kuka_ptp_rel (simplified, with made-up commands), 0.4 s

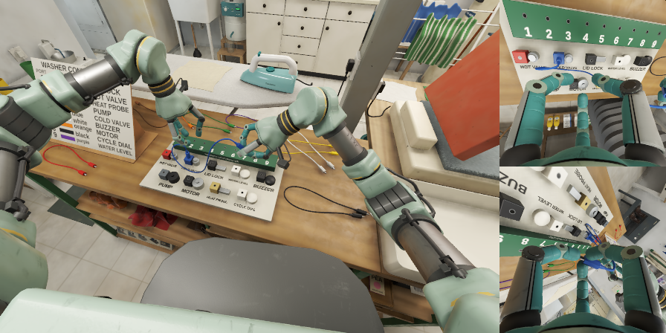R joints 54 13 -44 97 -136 101 121, 502 78 975, 0 71 -71, 0 71 71, 12, tips 0 -13 132, 12 7 132, -13 7 132. L joints 83 46 -76 90 -123 110 -56, 541 246 983, 1 -19 -98, 43 -88 18, 33, tips 0 24 147, 21 -12 147, -22 -13 147. Torso joints 379. Base. Camera 102 10 1408, 62 7 -78, 12 -99 0

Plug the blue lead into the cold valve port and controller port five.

R: PTP_REL {A1 -0.06, A2 0.03, A3 0.02, A4 -0.07, A5 0.04, A6 -0.06, A7 -0.10}
R: GRIP(0.0)
R: SET_thumb({thumb_x 0.0, thumb_y -0.8, thumb_z 1.1})
R: SET_middle({middle_x 0.8, middle_y 1.5, middle_z -0.1})
L: PTP_REL {A1 -11.40, A2 0.94, A3 16.36, A4 6.29, A5 16.63, A6 -12.37, A7 -10.00}
L: GRIP(33.9)
